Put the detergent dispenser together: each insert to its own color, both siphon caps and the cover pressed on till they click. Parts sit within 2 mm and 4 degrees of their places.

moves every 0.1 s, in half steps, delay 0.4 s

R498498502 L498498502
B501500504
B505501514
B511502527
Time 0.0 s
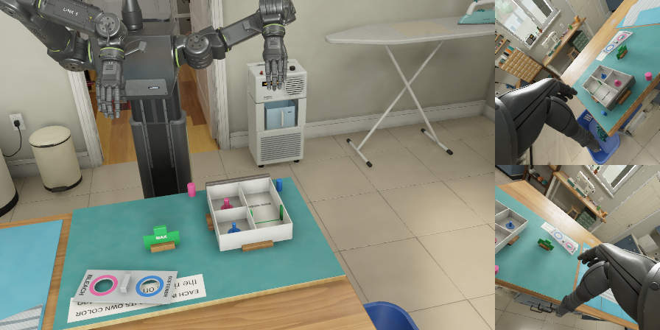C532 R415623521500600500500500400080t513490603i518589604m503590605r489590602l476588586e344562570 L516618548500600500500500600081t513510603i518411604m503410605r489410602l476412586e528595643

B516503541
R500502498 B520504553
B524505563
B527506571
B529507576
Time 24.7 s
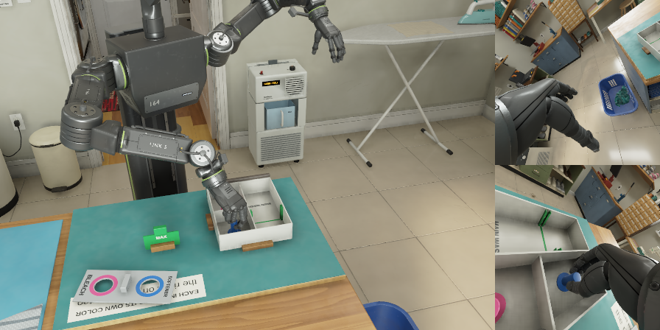C532 R489686475496600497579501439012t513525605i520549605m506550606r492536547l482535542e399620489 L562618598500600500443500582081t513510603i518411604m503410605r489410602l476412586e519595683

R514484485505500494500t500499500i500504500r500497504l501498505
R518492482505500493500r500499505l500500503
R514502485l500500502
R507508493r500500503l500500501
R502518498l500500501
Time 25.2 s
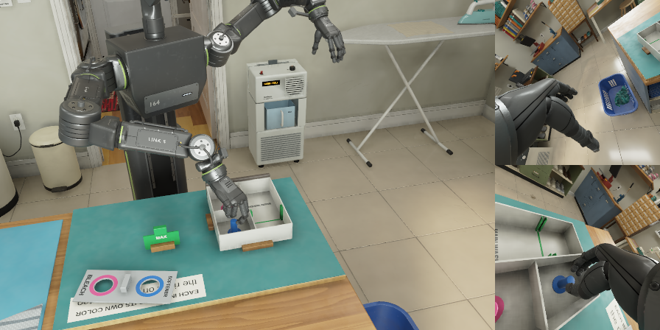C532 R489682474497600498579501439021t513521605i520554605m506556606r492536548l482534543e398618489 L562618598500600500443500582081t513510603i518411604m503410605r489410602l476412586e519595683

R498524502r500500502l500500501
R498530502l501499502
R496538500r500500501
R498540498l500500501
Rt501498501l500500501
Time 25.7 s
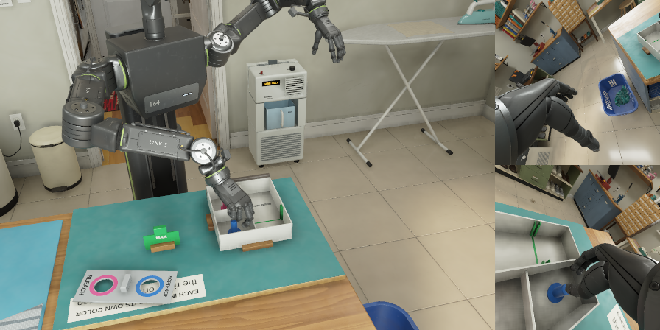C532 R492682472500600500579500439024t513521605i520557605m506558606r492534554l482533548e400619489 L562618598500600500443500582081t513510603i518411604m503410605r489410602l476412586e519595683

hold
Rt503497502
Rt503496502
Rt504496502
R497524494t504488502i500507500m500506499e498504500
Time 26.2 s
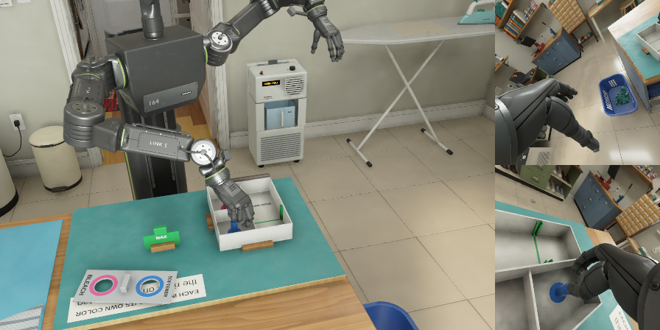C532 R492683472500600500579500439022t511523603i520557605m506558606r492534555l482533550e401620489 L562618599500600500443500582081t513510603i518411604m503410605r489410602l476412586e519595682

R496504496t505486502m500507499e496490498
R493480495498502498500t505485502i500506500m500506500
R484456496498508498500t504484502
R460438495498516498500t503487501
R426434494498528498500t498501500
R401448489500538500500t497506499
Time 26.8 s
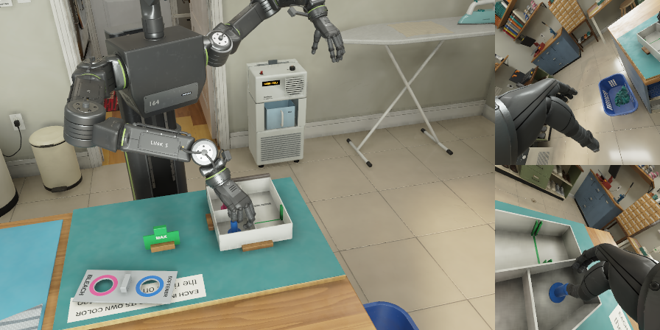C532 R492683472499600501579501439030t512521604i520563605m506563605r492534555l482533550e401620489 L562618598500600500443500582081t513510603i518411604m503410605r489410602l476412586e519595682

R391466484500546500500t497507499
R391482484500548500500e428486500
R393492484500548502500e427486504
R393496486500548502500t500501500
R391500486500548502500
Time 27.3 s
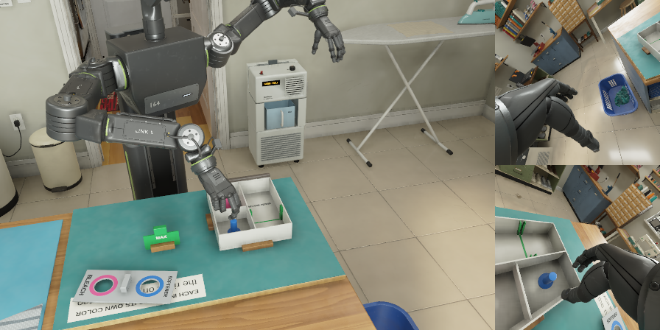C532 R481672470501600500568500427041t514511605i520564605m506565605r492534555l482533550e392614488 L562618598500600500443500582081t513510603i518411604m503410605r489410602l476412586e519595683

R391498486502546500500
R391500484502542500500e430490514
R401500485502534502500e438484515
R417500489500526502500e450486514
R440502493500516502500e460494512
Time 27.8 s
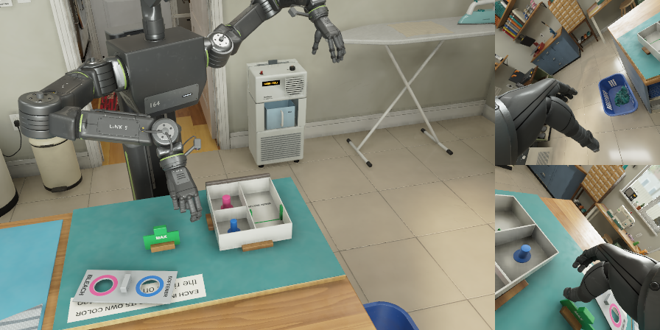C532 R460671467501600500541500409038t513514604i520564605m506565605r492534555l482533550e377612489 L562618598500600500443500582081t513510603i518411604m503410605r489410602l476412586e519596682

hold
R484500498
hold
hold
hold
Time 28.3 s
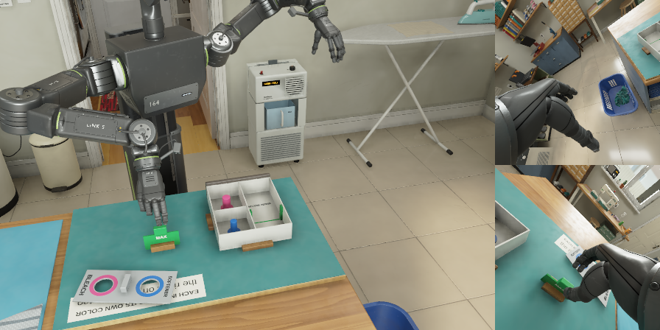C532 R444671465501600500522500402038t513514604i520564605m506565605r492534555l482533550e364611492 L562618598500600500443500582081t513510603i518411604m503410605r489410602l476412586e519595682

R498516502t500505500i500495500m500495500
R498532502
R498548502t500505500m500495500
R498552502t500504500i500496500m500495500
R498542500t500504500i500496500m500495500
R498528500t500504500i500496500m500495500
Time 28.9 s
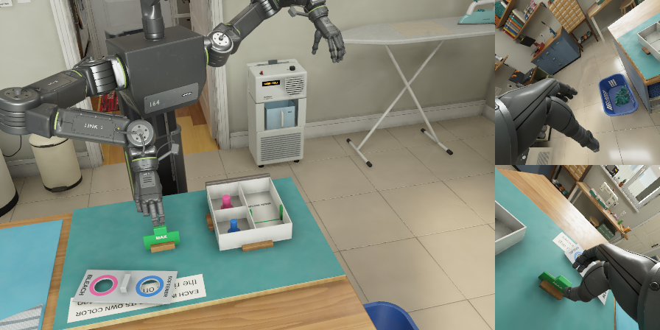C532 R443672464500600500521500402034t513516605i520562605m506563605r492534555l482533550e363611492 L562618598500600500443500582081t513510603i518411604m503410605r489410602l476412586e519595682

Rt500504500i500496500m500495500
Rt500504500i500496500m500495500
Rt500504500i500496500m500494500
R498500502t500505500i500496500m500494500
Rt499505500i500495500m500494500
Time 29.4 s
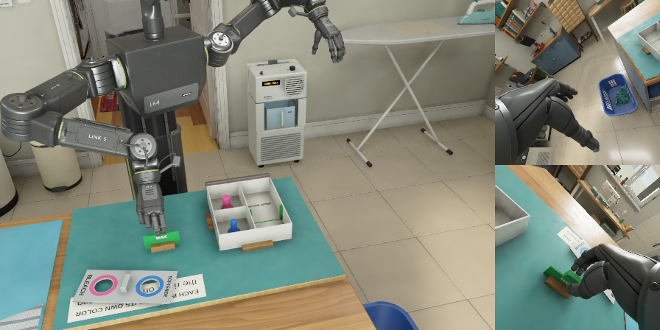C532 R443681464500600500521500402021t513522605i520556605m506555605r492534555l482533550e364615492 L562618598500600500443500582081t513510603i518411604m503410605r489410602l476412586e519595682

Rt499501500i500495500m499499500
R498484502i500495500
R500458502t500503499i500499500m499497499
R517430506t501509498i499499499m500495498l500500499e512466499
R546414517t501514496i499497498m500493497r500500498l500500498e543438495
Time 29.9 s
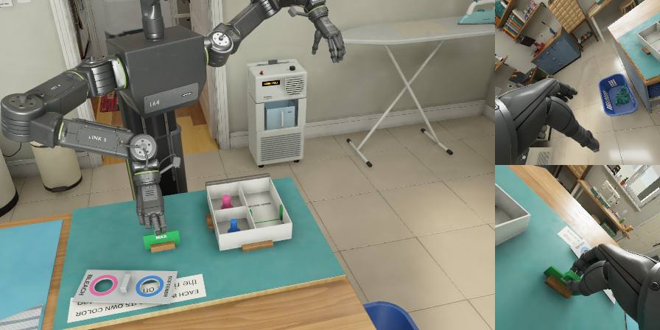C532 R442681464500600500521500402010t513526605i520549605m506548606r492534555l482533550e364615492 L562618598500600500443500582081t513510603i518411604m503410605r489410602l476412586e519595682

R579418527t501515496i499495498m500493497l501500498e583412493
R607436534i499494498r500500497l501500498e619408495
R624460540l501500498e639424500
R634478543m499492496r500500498e650438509
R636488544r500500498l500500498e649462515
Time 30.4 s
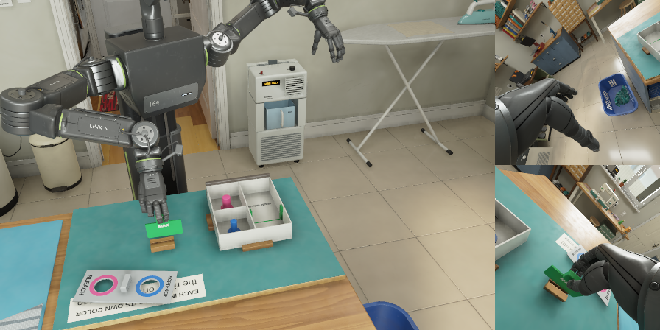C532 R446671466500600500521500402008t513528605i520549605m505548606r492534554l482533549e366611492 L562618598500600500443500582081t513510603i518411604m503410605r489410602l476412586e519595682

R636494546e648474525
R636496546r500500498l500500498e647484535
R636498546500500498500e644490545
R634498543r500500498l500501498
R630498543
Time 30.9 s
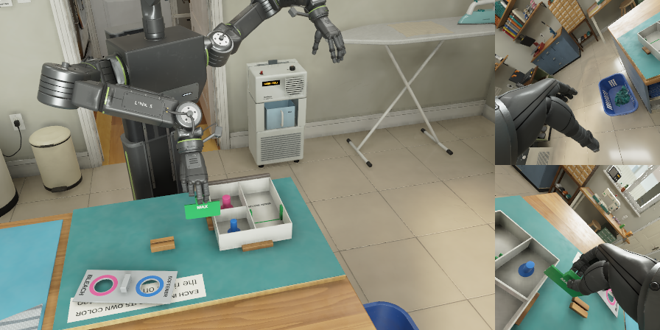C532 R469664472499600501521501402007t513528605i520548605m505548606r492534551l483533546e392596492 L563618598500600500443500582081t513510603i518411604m503410605r489410602l476412586e519595682

R613498537
R589500530r499501499l500501499
R558502521
R529506511
R510510503
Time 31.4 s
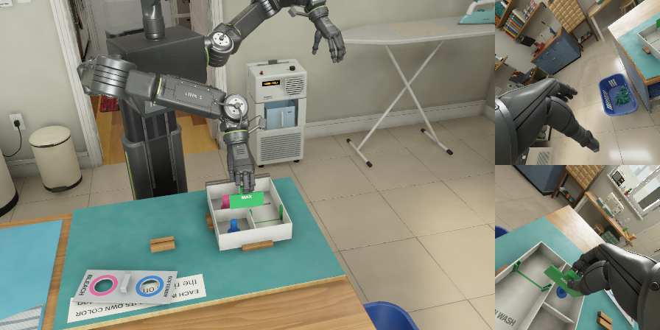C532 R500664482499600501521501402007t513528605i520548605m505548606r492534549l482534544e420595500 L563618598500600500443500582081t513510603i518411604m503410605r489410602l476412586e519595683

R500510500r500501499l500501500
R498508500
hold
hold
hold
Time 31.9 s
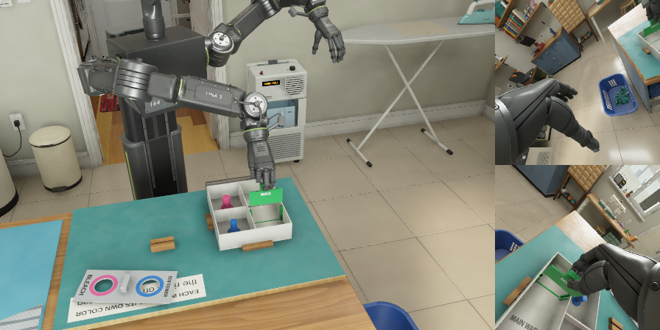C532 R510665485500600501521501402007t513528605i520548605m505548606r491534548l482535543e431599505 L562618598500600500443500582081t513510603i518411604m503410605r489410602l476412586e519595683

hold
R496500500
hold
R496500500
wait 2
R494500501500498498500
R494500501503496494500e494492497
R492500501505494493500
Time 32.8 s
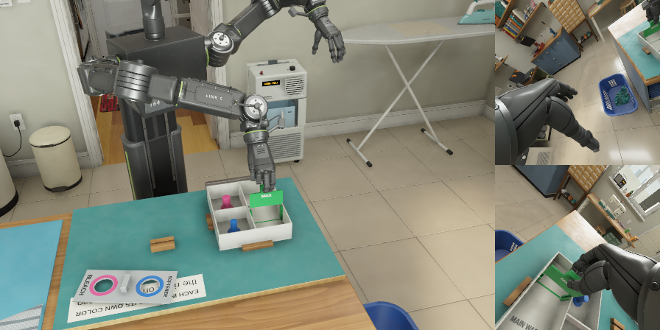C532 R510666485500600501521501402007t513528605i520548605m505548606r491535547l482535543e431600505 L562618598500600500443500582081t513510603i518411604m503410605r489410602l476412586e519595683

R492502501505492491500
R492504501505492493500
R494508501
R494510499
R492508499500500498500
R492508499500500500500
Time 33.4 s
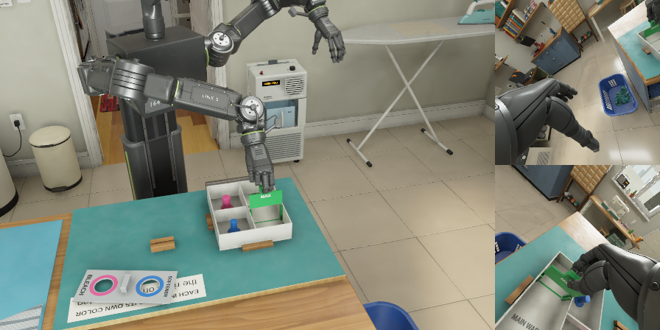C532 R510667485504600503524502403007t513528605i520548605m505548606r491535547l482535543e429599504 L562618598500600500443500582081t513510603i518411604m503410605r489410602l476412586e519595683

R496508500500500504500
R500510502499500506500
R504510502499500508500
R504512502497500508500
R502512502497500508500
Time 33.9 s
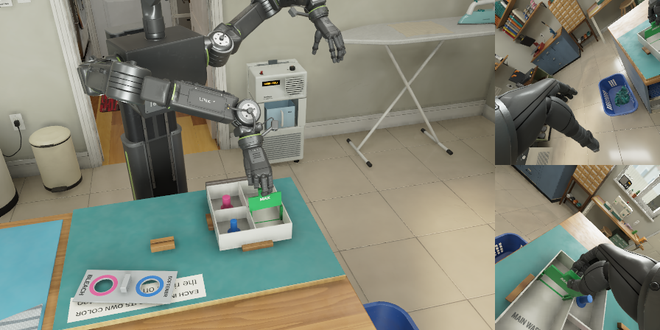C532 R509668485505600504526502403007t513528605i520548605m505548606r491535547l482535543e427599502 L563618598500600500443500582081t513510603i518411604m503410605r489410602l476412586e519595683

R500514502
R498512500t499513496r500501500
R498514500500500502500
R498514500
R498514502
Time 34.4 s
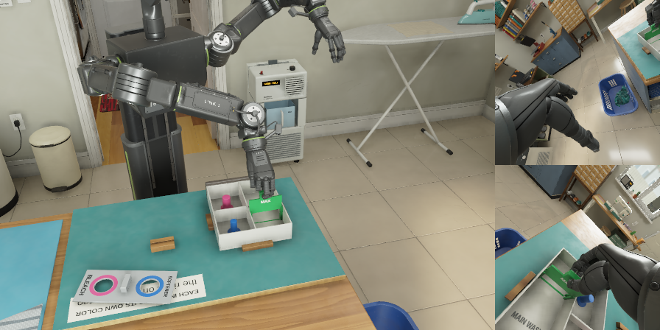C532 R510671485500600503526503403007t513528605i520548605m505548606r491535547l482535543e431601504 L563618598500600500443500582081t513510603i518411604m503410605r489410602l476412586e519595683

R498514502
R498512502
R496512500
R496512500
R496514502
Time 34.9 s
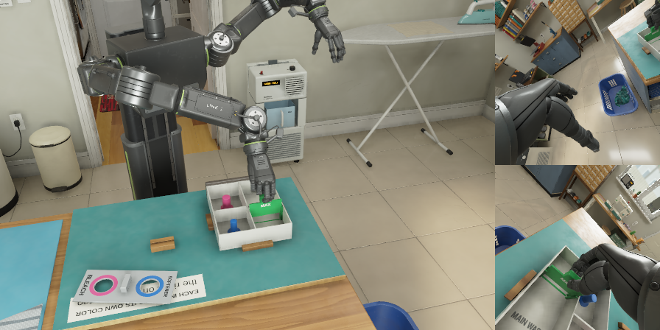C532 R510674485498600503526503403007t512528605i520548605m505548606r492536547l482535543e432603504 L562618598500600500443500582081t513510603i518411604m503410605r489410602l476412586e519595683

R496514502
R498514502
R498514500
R498514500
R496510500
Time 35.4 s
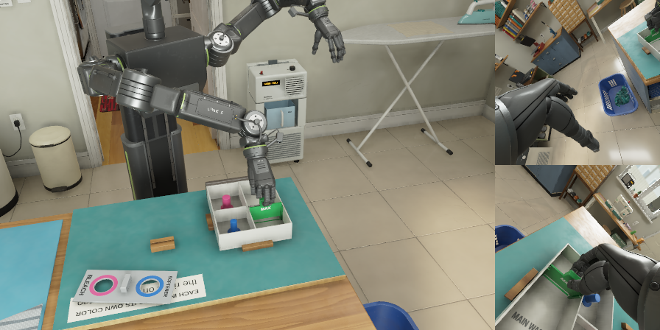C532 R510677485498600503526503403007t512528605i520548605m505548606r492536547l482535543e432605504 L562618598500600500443500582081t513510603i518411604m503410605r489410602l476412586e519595683

R496506502
hold
hold
hold
Rt500507498i499497499m500496498
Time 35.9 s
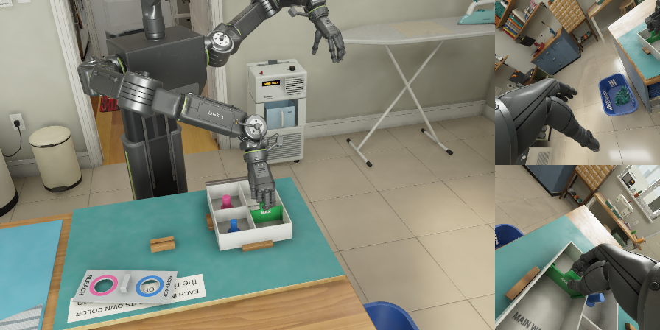C532 R510680485498600503526503403007t512528605i520548605m505548606r492536547l482535543e433607504 L562618598500600500443500582081t513510603i518411604m503410605r489410602l476412586e519595683

R496498500t499500500i500500501m500499500
R496496500t500499500i500501500m500501500
R496490500t500498500i500502500m500502500
R487472494500496500500i500502499m500502499
R470454482500490500500t500498500i500503500m500503500e466464484
R440448463500480498500t500493500i500508500m500509500r500500501l500498502e424466459
R410456443500470498500t500489499i500513500m500514500r500498505l500499502e388474443
R389470429500462498500r500499504l500498504e362490436
R380484422500456500500i500507500e353496445
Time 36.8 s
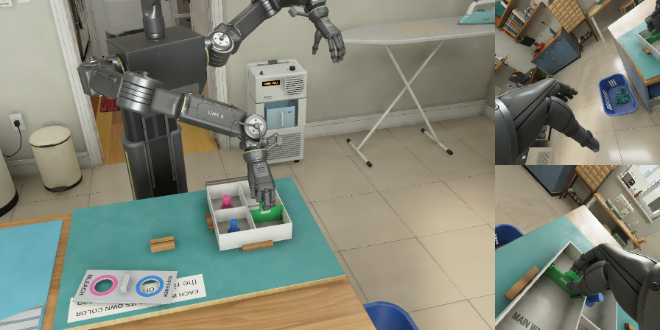C532 R510679485498600503526503403012t512525605i520550605m505550606r492536547l482535543e432606504 L563618598500600500443500582081t513510603i518411604m503410605r489410602l476412586e519595683

R382492422500452500500r500498503e356502457
R386496427498450500500r500498503l501500501e362504470
R391498429498450498500l501500501e369508481
R393498432500450498500l501500501e376512490
R395500434500450498500r500501501l500500501e388514497
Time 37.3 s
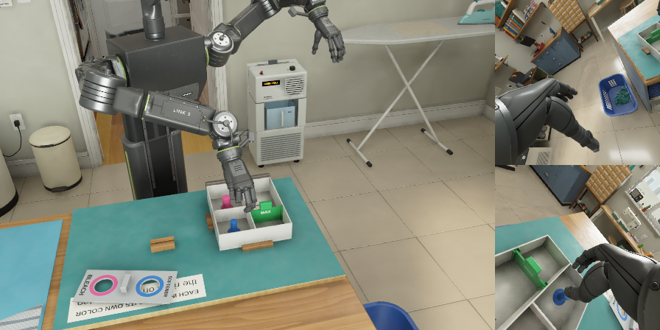C532 R493671474499600502545502411036t512515604i520564605m505564606r492535551l481533547e411601494 L562618598500600500443500582081t513510603i518411604m503410605r489410602l476412586e519595683

R397500434500450498500l500500501e399524501
R397500432500450498500r500501501l500500502e407528506
R397500432500450500500
R393498430498450500500
R391500429498448498500
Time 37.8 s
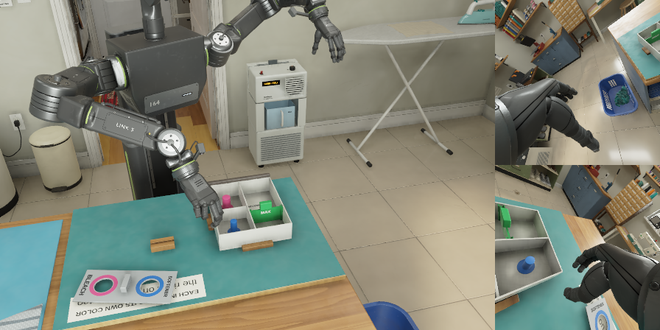C532 R474671461499600501571502429038t512514604i520564605m505564606r492533554l482533548e384603490 L562618598500600500443500582081t513510603i518411604m503410605r489410602l476412586e519595683

R386504427498448498500
R384510424498450498500
R388524427498454498500
R399538434500460498500
R425548453500470498500e521536494
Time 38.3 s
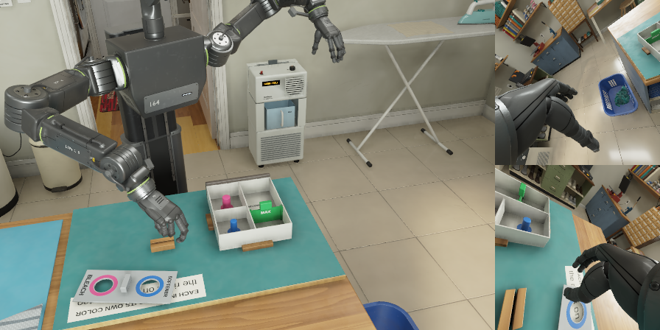C532 R450671446499600501592501460038t512514604i520564605m505564606r492534555l482533550e367610491 L562618598500600500443500582081t513510603i518411604m503410605r489410602l476412586e519595683

R453550471498480500500
R477536487498488500500
hold
hold
hold
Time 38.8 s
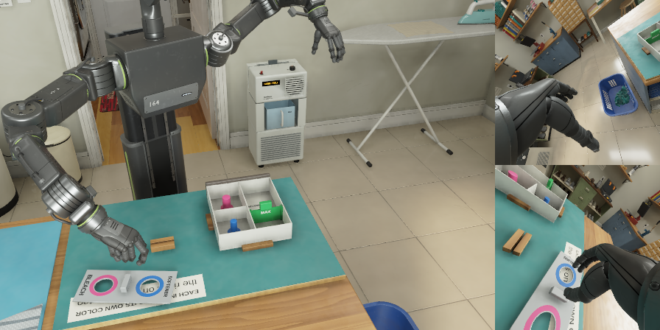C532 R429676432500600501599500489038t512514604i520564605m505564606r492534555l482533550e365620491 L562618598500600500443500582081t513510603i518411604m503410605r489410602l476412586e519595683

hold
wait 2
R500498502
R502498504
hold
hold
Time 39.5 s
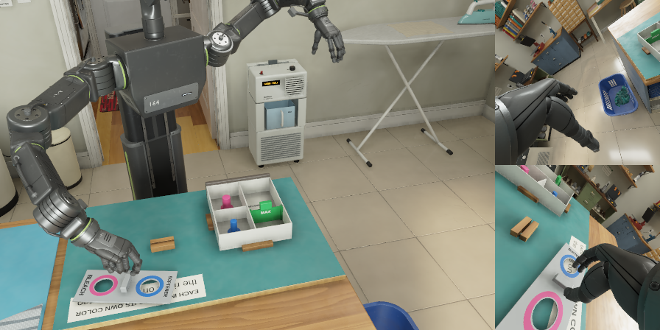C532 R426681430500600500600500494038t512514604i520564605m505564606r492534555l482533550e367622491 L562618598500600500443500582081t513510603i518411604m503410605r489410602l476412586e519595683

hold
R500514502t500502501i500497500m500497500
R500530500t500505501i500495500m500494500
R500546502t500505500i500495500
R498552502t500506500i500494500m500494500
R498542502t500506500i500494500m500494500
R498526502i500494500m500494500
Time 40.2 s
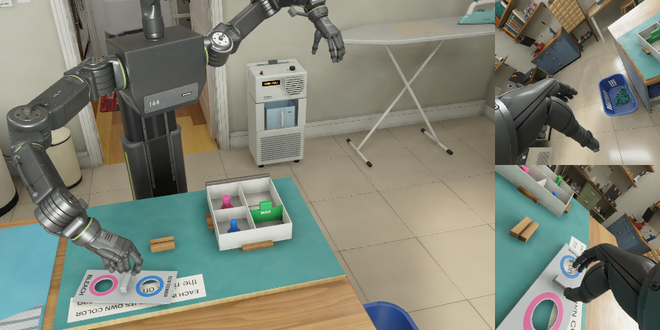C532 R427681430500600500600500494037t512514604i520564605m505564606r492534555l482533550e367622491 L562618598500600500443500582081t513510603i518411604m503410605r489410602l476412586e519595683

R500512502t500505500i500494500m500494500
Rt500505500i500494500m500494500
Rt500506500i500494500m500494500
R498500502t500506500i500494500m500494500
Rt500503499i500498499m500498499
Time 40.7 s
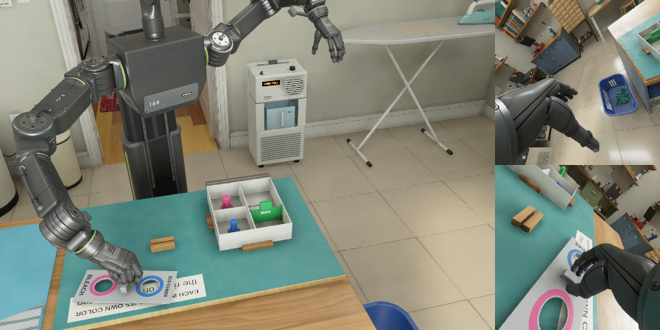C532 R427690430500600500600500494019t513523605i520555606m505554606r492534555l482533550e369627491 L562618598500600500443500582081t513510603i518411604m503410605r489410602l476412586e519595683

Rt501508497i499497498m500497497r500500499l500500499
R500486502500502500500t501513496i499496498m500495497r500500497l500500498
R502458504500508500500t501515495i499494498m500494497l501500498
R512428515500518500500l501500498e465454506
R530406534498530500500t501513496m499493497r500500498l501501498e451438510
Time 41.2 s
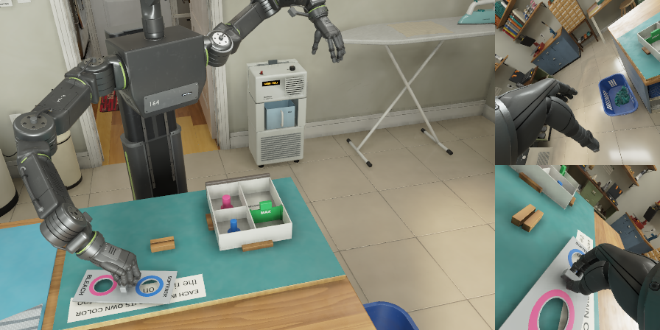C532 R427690430500600500600500494011t512525606i520549606m505549607r492534555l482533550e369627491 L562618598500600500443500582081t513510603i518411604m503410605r489410602l476412586e519595683

R548408554498540500500i498493498r500500498e452432515
R565424568498546500500e464434514
R572450577498550500500r500500498l500500498
R576470577500550498500
R574484577500550498500
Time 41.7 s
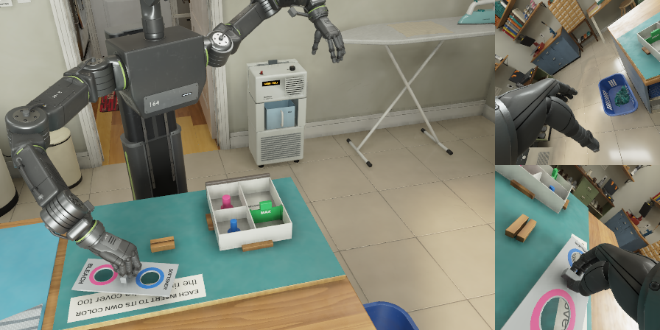C532 R429682431500600500599500486009t513527605i521549606m506549606r492534552l483533547e364622492 L562618598500600500443500582081t513510603i518411604m503410605r489410602l476412586e519595683

R572492575500550498500r500501498l500500498
R570496572498550498500
R568496572498552498500
R569496570498552498500
R571496570496552498500r500501499l500501500
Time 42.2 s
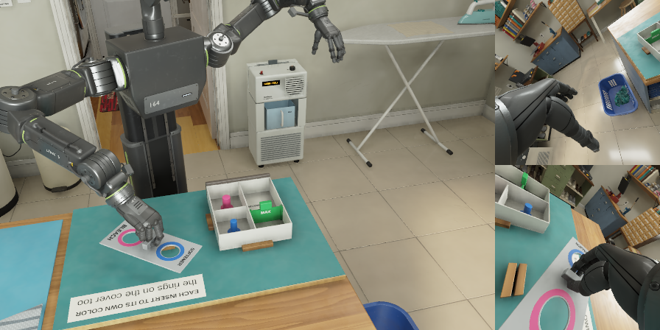C532 R443672445499600499589500455009t513527605i520549606m505549606r492534550l482534545e361610493 L562618598500600500443500582081t513510603i518411604m503410605r489410602l476412586e519595682

R571496570496550498500
R572498573496550500500e600484489
R576496575498550500500e616486493
R580498579498552500500e629486501
R583498586498548500500e638482512
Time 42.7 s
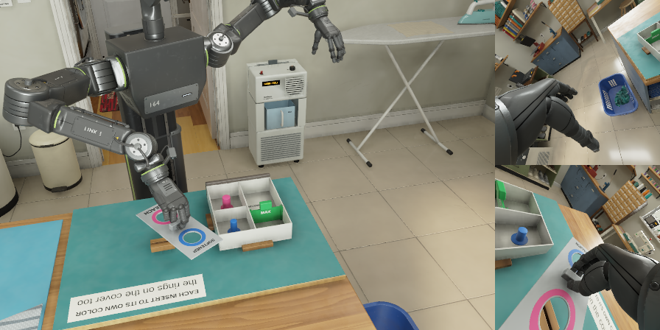C532 R457671460499600498568499427009t513527605i520549606m505549606r492535548l482534543e371605491 L562618598500600500443500582081t513510603i518411604m503410605r489410602l476412586e519595682

R583498586498544500500e649462531
R576498579498536500500e640448544
R561498565500528500500e619450548
R541500545500518500500e584466540
R521504525500510500500
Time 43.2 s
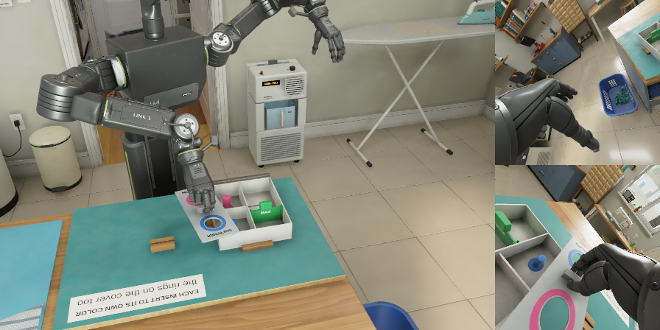C532 R473672475498600497539498408009t513527605i520549606m505549606r492536548l482535543e393602490 L562618598500600500443500582081t513510603i518411604m503410605r489410602l476412586e519595683

R507508509
R500508502
R496508500
hold
R498502502
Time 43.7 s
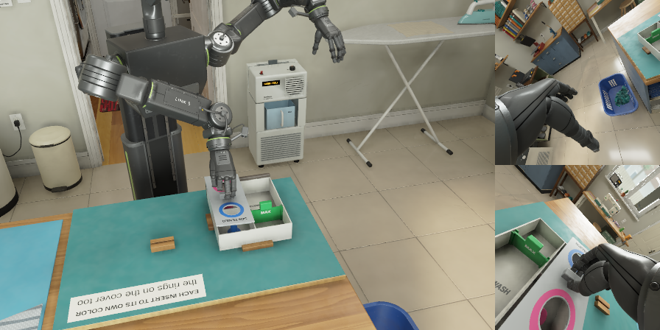C532 R486672487497600497521498402009t513527605i520549606m505549606r492536548l482535543e415594498 L563618598500600500443500582081t513510603i518411604m503410605r489410602l476412586e519595683

hold
hold
hold
hold
hold
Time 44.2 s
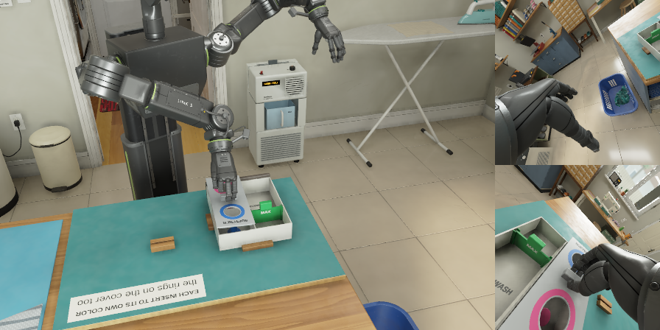C532 R486673487497600497521498402009t513527605i520549606m505549606r492536548l482535543e416594498 L562618598500600500443500582081t513510603i518411604m503410605r489410602l476412586e519595683

R496498500
R494498499
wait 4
R498504504496500498500
R498508504494498495500
R496514504494498495500
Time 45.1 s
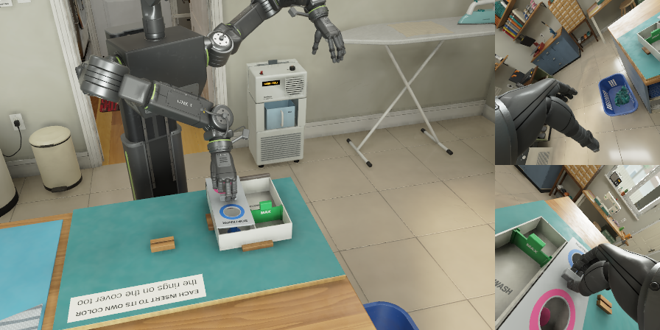C532 R486673487497600497521498402009t513527605i520549606m505549606r492536548l482535543e416594498 L562618598500600500443500582081t513510603i518411604m503410605r489410602l476412586e519595683

R496516502496498496500
R496516502
R498512504498500500500
R497508506
R495504509
R495502507502500500500
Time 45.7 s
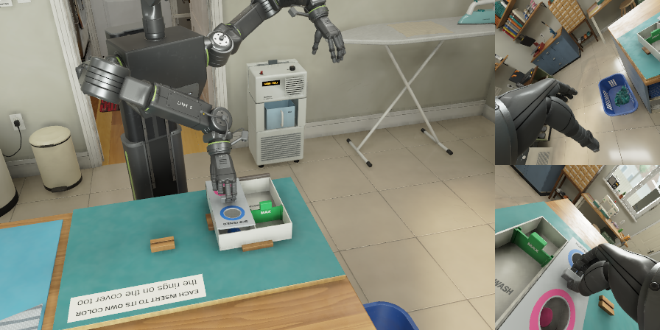C532 R486675487499600494521495402009t513527605i520549606m505549606r492536548l482535543e416596497 L562618598500600500443500582081t513510603i518411604m503410605r489410602l476412586e519595683

R497502506504500500500
R500502502506500501500
R500502502
R502502502504500498500
R502502502502500496500
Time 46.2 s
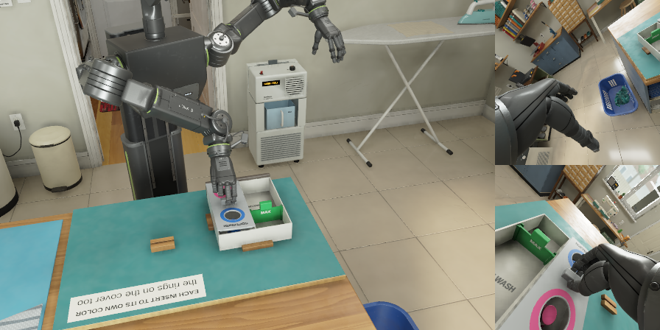C532 R486677488499600493521494403009t513527605i520549606m505549606r492536548l482535543e417597497 L563618598500600500443500582081t513510603i518411604m503410605r489410602l476412586e519595683

R500502502503500494500
R498502502501500492500
R494502503
R494502503
hold
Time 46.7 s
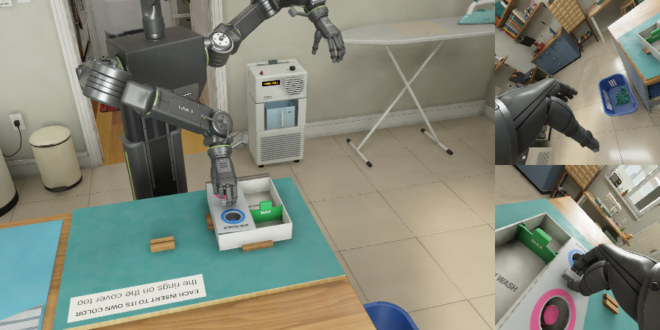C532 R486678488499600496521497402009t512528605i520550606m505549606r492536548l482535543e417597497 L562618598500600500443500582081t513510603i518411604m503410605r489410602l476412586e519595683

R496502504502500498500
hold
hold
hold
R496500504
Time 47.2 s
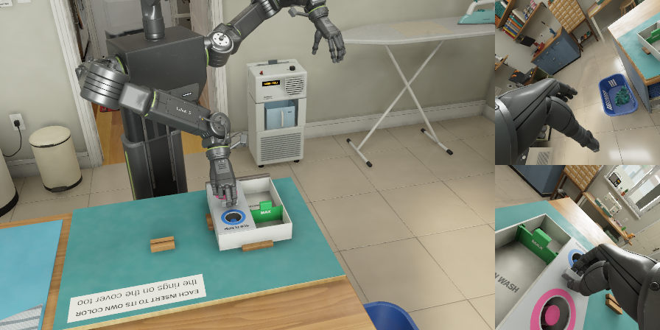C532 R486679488502600497521496402009t512528605i520550606m505550606r492536548l482535543e415598496 L563618598500600500443500582081t513510603i518411604m503410605r489410602l476412586e519595683

R495502506t501511497i499491497r499501499l500500499
R495510506
R495520506e514508504
R495528507
R495534507
Rt501511496i498492497
hold
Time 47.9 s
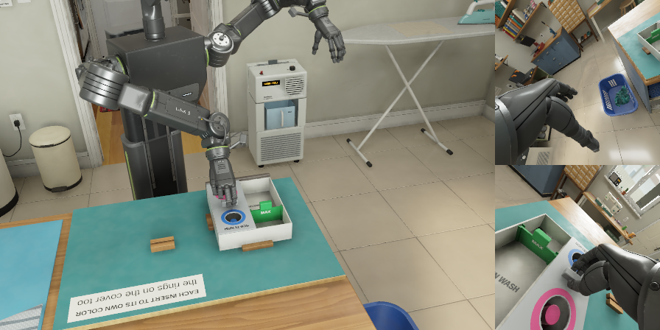C532 R486679488503600497521497402009t513528604i521550606m505550606r491536547l482535543e415598496 L563618598500600500443500582081t513510603i518411604m503410605r489410602l476412586e519595683

R498532504
hold
hold
R498514504
R498500502
